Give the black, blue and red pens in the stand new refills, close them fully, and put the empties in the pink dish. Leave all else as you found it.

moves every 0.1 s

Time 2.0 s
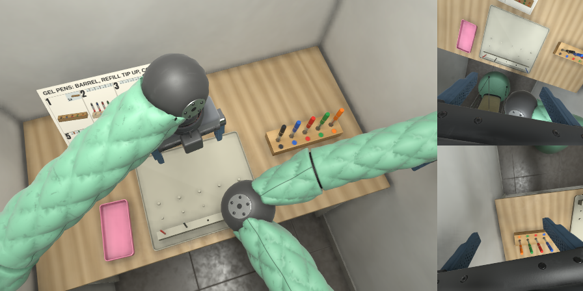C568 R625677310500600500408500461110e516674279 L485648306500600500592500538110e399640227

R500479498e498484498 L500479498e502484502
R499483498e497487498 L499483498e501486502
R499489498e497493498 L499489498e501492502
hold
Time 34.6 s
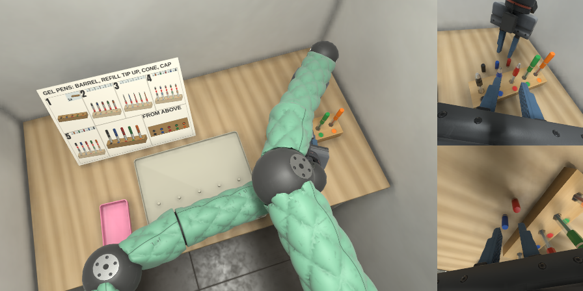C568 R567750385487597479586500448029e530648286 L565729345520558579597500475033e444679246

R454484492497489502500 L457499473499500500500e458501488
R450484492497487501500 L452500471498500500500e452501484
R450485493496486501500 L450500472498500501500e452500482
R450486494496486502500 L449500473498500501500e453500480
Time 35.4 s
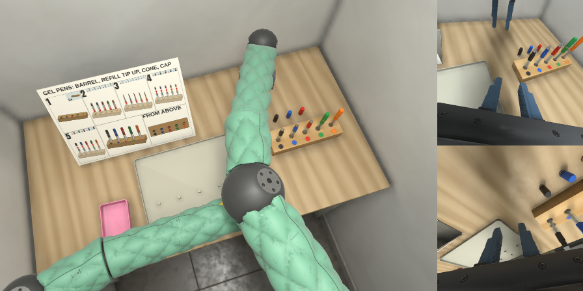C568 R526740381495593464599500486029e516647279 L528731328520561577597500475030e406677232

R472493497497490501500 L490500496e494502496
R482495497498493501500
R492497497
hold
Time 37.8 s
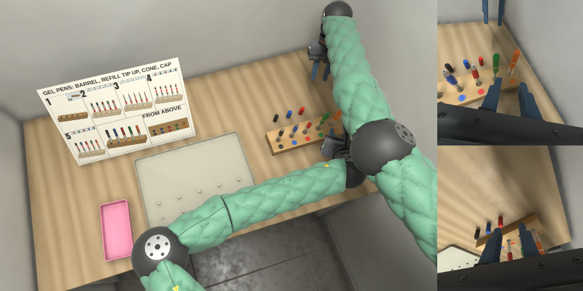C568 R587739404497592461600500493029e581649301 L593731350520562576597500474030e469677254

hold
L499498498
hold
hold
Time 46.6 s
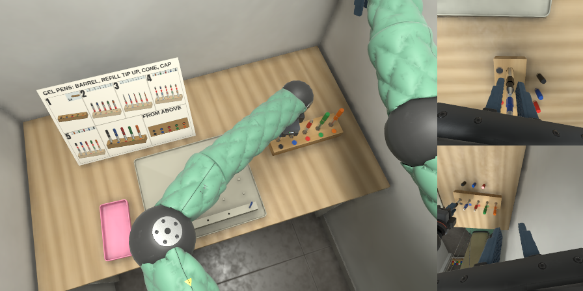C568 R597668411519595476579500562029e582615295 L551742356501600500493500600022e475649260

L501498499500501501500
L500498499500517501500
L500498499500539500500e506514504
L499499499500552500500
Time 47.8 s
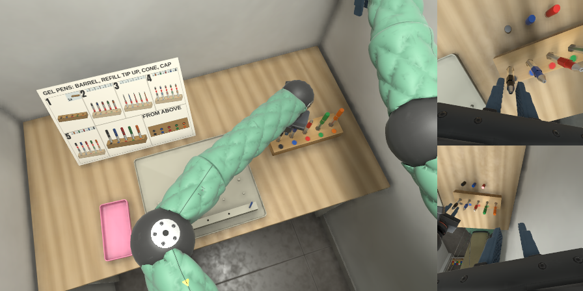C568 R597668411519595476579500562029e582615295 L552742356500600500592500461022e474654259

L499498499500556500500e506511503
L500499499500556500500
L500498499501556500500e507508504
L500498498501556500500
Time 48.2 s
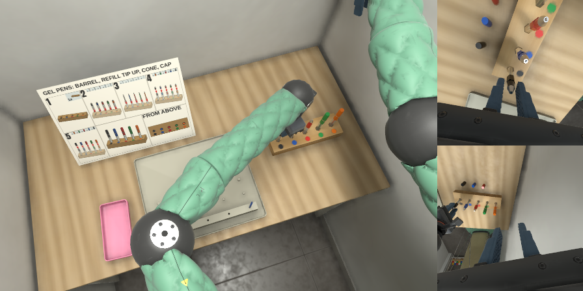C568 R597668411519595476579500562029e583615295 L551741356500600500533500406022e474655259

L500498498500556500500e506509503
L500501498500557500500
L499498500500557500500e507510503
L499497499500555500500
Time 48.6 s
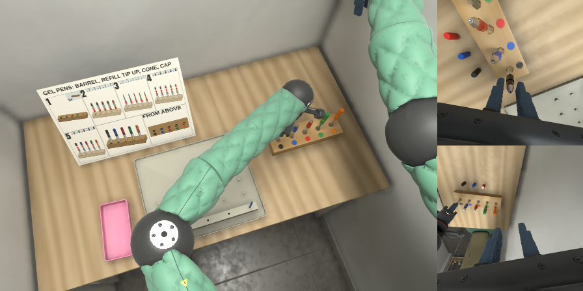C568 R597668411519595475579500562029e583615295 L551741356500600499452499412022e474656259

L500498498501556500500e507507504
L500500497501556500500
L500497499501556500500e506508503
L500498499500555500500
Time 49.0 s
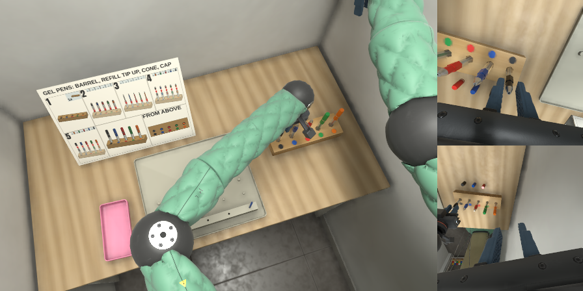C568 R597668411519595476579500562029e582614295 L551741356500600500403500476022e474657259

L500498499500555500478
L500499499500540500500e506509503
L499499499500518500500
L500498499
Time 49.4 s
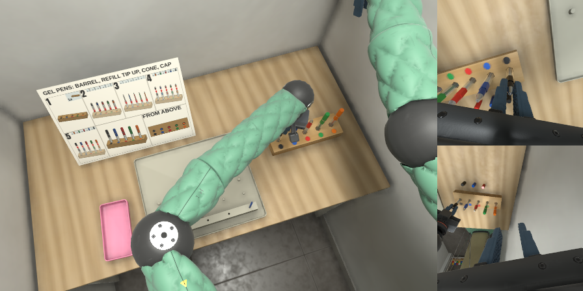C568 R597669411519595475579500562029e583616295 L551742356500600500403500523011e474658259

L500497499500499500500
L500498498501483500500
L499499498501461500500e506505503
L499499498500447500500
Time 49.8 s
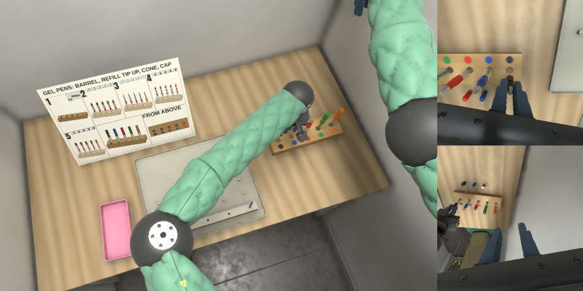C568 R597668411519595476579500562029e583615295 L551741356500600500401500485011e474657259

L500498499500445500500
L500499499500443500500e508505504
L499498499500444500500
L500497499500444500500
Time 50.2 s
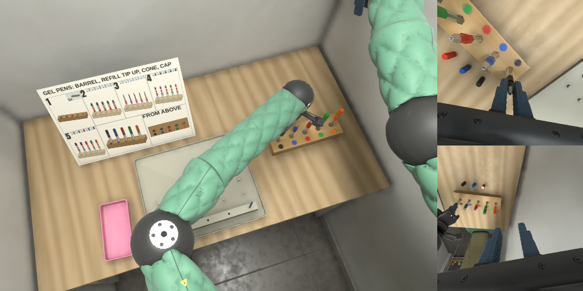C568 R597668411519595476579500562029e582614295 L551742356500600500445500417011e474656259

L500498498500443500500e507507504
L499498499500445500500
L499498499500444500500e508503504
Re514514514 L499497499500444500500
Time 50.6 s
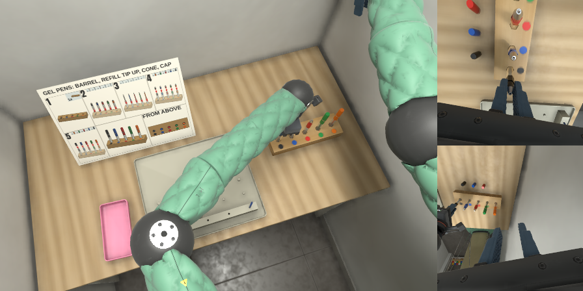C568 R597668411519595476579500562029e582614295 L551741356501600499524499403011e474656259

L500498498500444501500e508504504
L500500498500444501500e508506504
L500497499500444500500
L500498499500444500500e507503504
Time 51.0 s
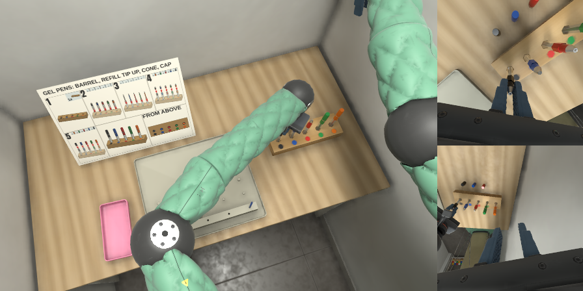C568 R597668411519595476579500562029e582615295 L552741356500600500588499453011e474655259

L499498499500445500500
L499498499500444500500e508503505
L499498498500443500500
L500498498500443501500e507504504
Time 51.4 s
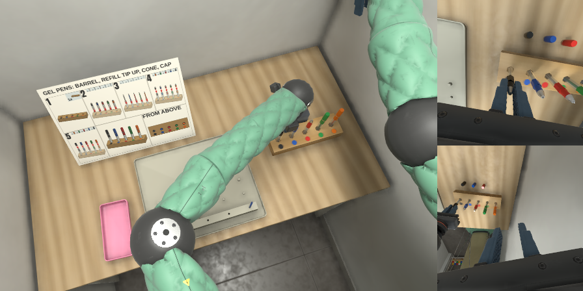C568 R597668411519595476579500562029e582615295 L551741356501600500594500533011e475652260

L500499498500443501500
Re515516514 L500498499500443500500e508502504
L499498499500444500500
L499497499500444501500e508503504
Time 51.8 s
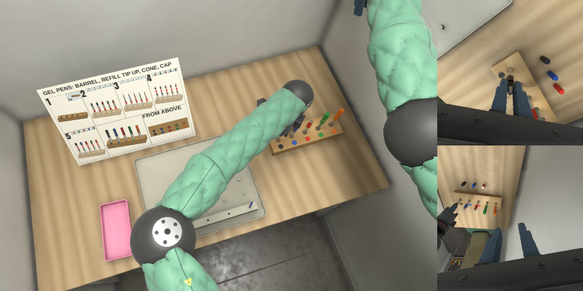C568 R597668411519595476579500562029e582615295 L552741356501600500538500592011e475651260

Re516512514 L499498499500445501500e508502504
L499498498501460500500
L499498498501482500500
hold
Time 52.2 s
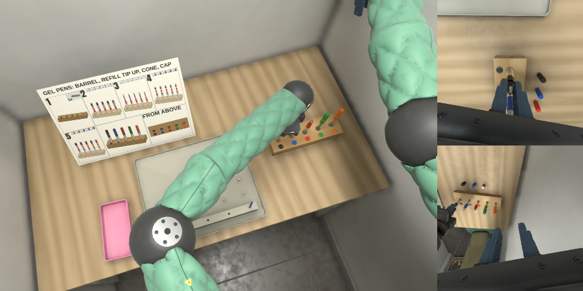C568 R597668411519595476579500562029e582615295 L552741356501600501493500600011e475649260

hold
L500498499500500501515
L500498499500500501511
hold
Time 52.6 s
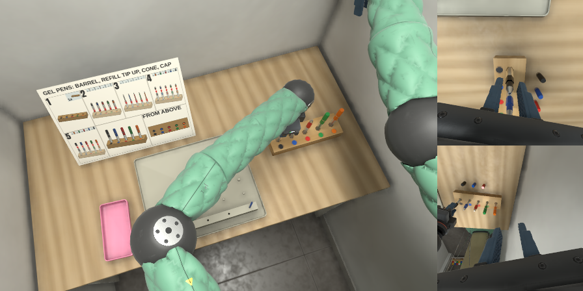C568 R597668411519595476579500562029e582615295 L552741356500600500493500600026e476649260

L499499498
hold
L500498498500516500500
L500498499500539500500e506511503
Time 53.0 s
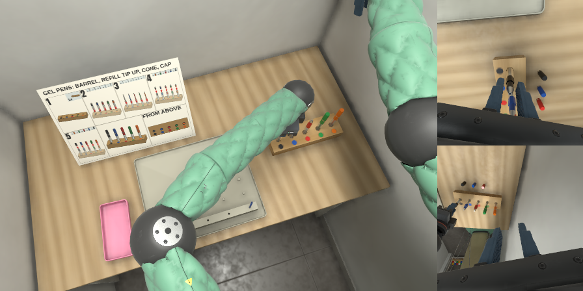C568 R597668411519595476579500562029e582615295 L552741356500600500510500600022e475649260

Re516516515 L500499499500553500500
L500498499500557500500
L500497498500557500500
L499500497500555500500e505515503
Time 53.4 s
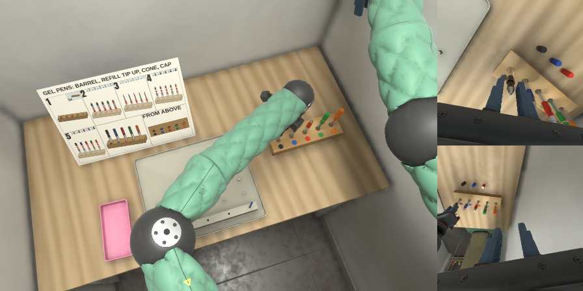C568 R597669411519595476579500562029e582615295 L552741356500600500580500560022e475651260

L500498499500556500500
L500498499500556500500e506512504
L500499498500556500500
L500498499500556500500e507512504
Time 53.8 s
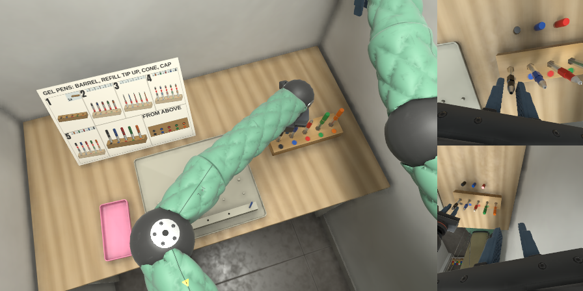C568 R597668411519595476579500562029e582615295 L551741356500600500598500480022e474653259

L500499499500555500500
L500498499500556500500e506509503
Re515515514 L499499498500557500500
L500497499501556500500
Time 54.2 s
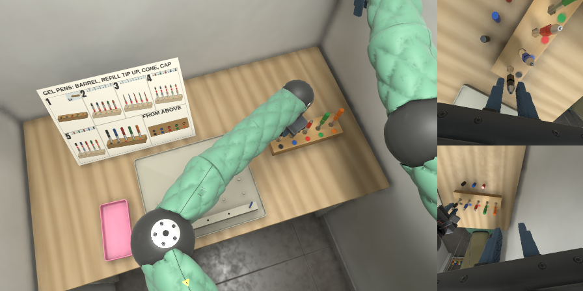C568 R597668411519595475579500562029e582616295 L551741356500600499551499414022e475654259

L500497499501555500500
L500500497500556500500e506514503
L499499499500556500500
L499498499500557500500e507510504
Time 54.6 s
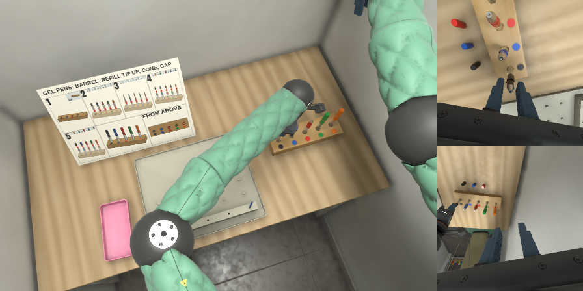C568 R597668411519595476579500562029e582614295 L551741356500600500472500404022e474655259

L500500498500556500500
L500497499501556500500e506509503
Re515511513 L500497499501555500500
L500498498500556500500e507507503
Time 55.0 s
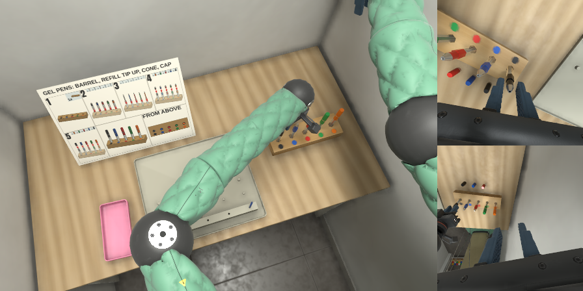C568 R597669411519595476579500562029e582614295 L552741356500600500410500457022e474656259

L500500498500557500500
L499496500501555500478e505506503
L500501498500539500500e506510503
L500498499500517500500
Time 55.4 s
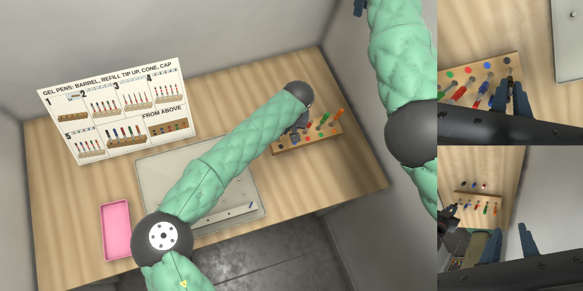C568 R597669411519595475579500562029e583616295 L551741356500600500402500521011e474658259

hold
L500498498500499500500
L500498498500483500500
L500498499500461500500e507506503
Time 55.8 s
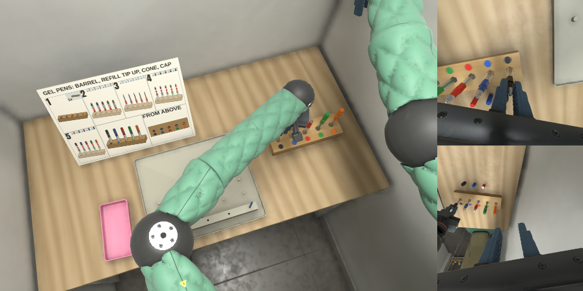C568 R597668411519595476579500562029e583615295 L552741356500600500400500504011e474657259

L499499499500448500500
L499499499500445500500e507504503
Re515516514 L500499499501445500500
L500497499501445501500e508503504
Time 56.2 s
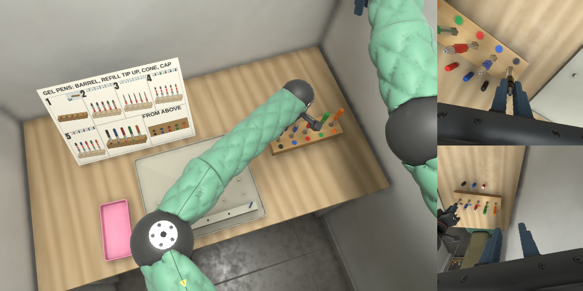C568 R597669411519595476579500562029e582614295 L552741356500600500429500430011e474656259

Re516518514 L500499498500445501500
L499496499500444500500e507504504
L499499498500443500500e507506504
L499496499500443500500
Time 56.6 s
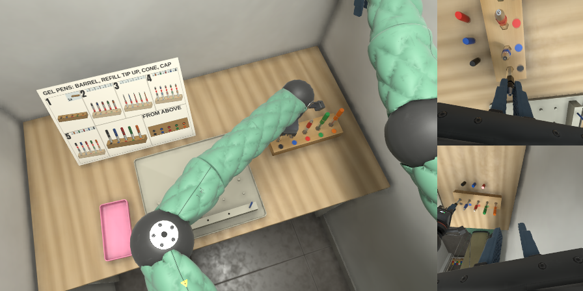C568 R597668411519595475579500562029e583616295 L551741356500600500504500400011e474656259

L500497499500444500500e508504504
L499499498500445500500
L499498498500444501500e508503504
L499500498500443501500
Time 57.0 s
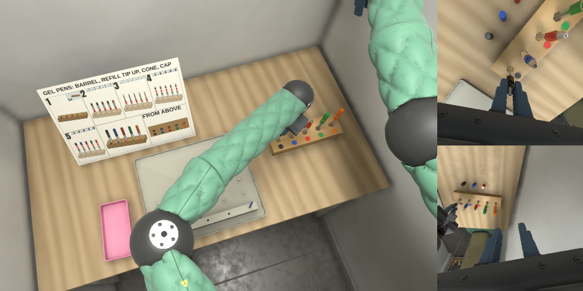C568 R597668411519595476579500562029e582614295 L551741356500600500576500435011e474655259

L500498500500444500500e508502504
L500499499500444500500
L500498499500444500500e508503505
L500497498500444500500
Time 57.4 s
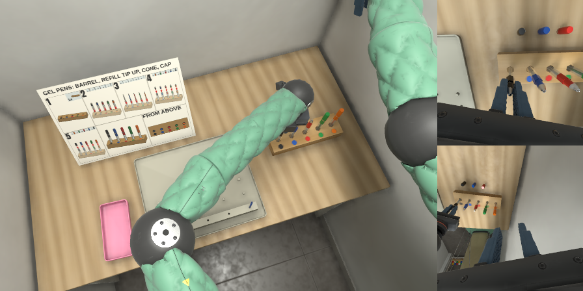C568 R597669411519595476579500562029e582615295 L552741356501600500599499514011e475653260

L499497498500444500500e506505504
L499498499500445500500
Re515515513 L499498499500444500500e509503505
L500498498500444501500
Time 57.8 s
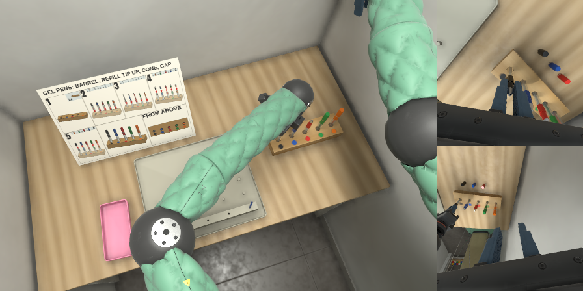C568 R597668411519595476579500562029e582615295 L551741356501600500557500583011e475651260

L500498498500444501500e509503505
L500498499500445500500e508503504
L499498499500460500500
L499498498500483500500
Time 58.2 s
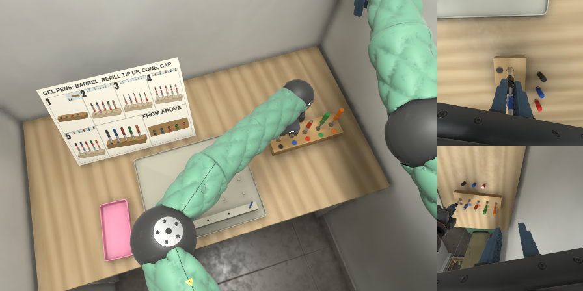C568 R597669411519595475579500562029e582615295 L552741356500600500494500600011e476649260

hold
hold
L500498498500500501515
L500498499500500501511
hold
